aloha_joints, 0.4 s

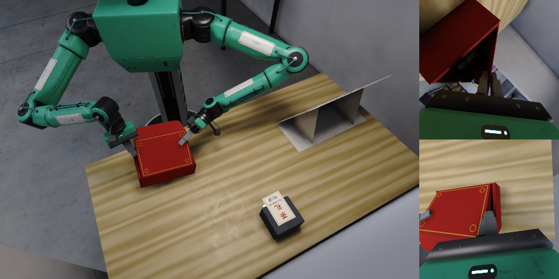R joints 63 29 -66 115 61 -92 50, 542 -41 964, 26 23 -94, 45 -89 -9, 0. L joints 75 64 -119 133 130 34 58, 476 140 922, 69 -68 -24, 53 25 81, 8. Torso joints 640. Base. Camera 1037 275 1777, -56 -1 -83, 2 100 -3
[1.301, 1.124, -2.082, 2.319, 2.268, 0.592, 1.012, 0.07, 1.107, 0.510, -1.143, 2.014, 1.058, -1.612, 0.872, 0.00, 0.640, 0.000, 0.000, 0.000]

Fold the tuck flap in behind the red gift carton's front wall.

[1.314, 1.110, -2.092, 2.313, 2.308, 0.592, 0.991, 0.00, 1.098, 0.424, -1.124, 2.138, 1.125, -1.626, 1.033, 0.00, 0.640, 0.000, 0.000, 0.001]
